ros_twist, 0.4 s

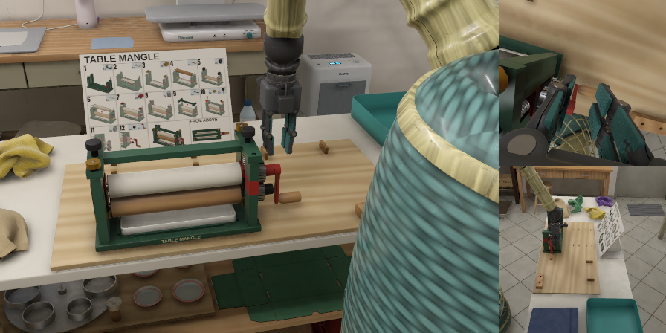R 567 -468 179, 0 1 -100, -70 -71 -1, 31. Base. Camera 65 462 706, 46 -74 -49, -84 -54 2

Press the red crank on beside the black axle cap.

twist: {linear: {x: -0.088, y: -0.092, z: 0.159}, angular: {x: 0.00, y: 0.00, z: 0.00}}
gripper: {position: 0.052}
cmd_vel: {linear: {x: 0.000, y: 0.000}, angular: {z: 0.000}}
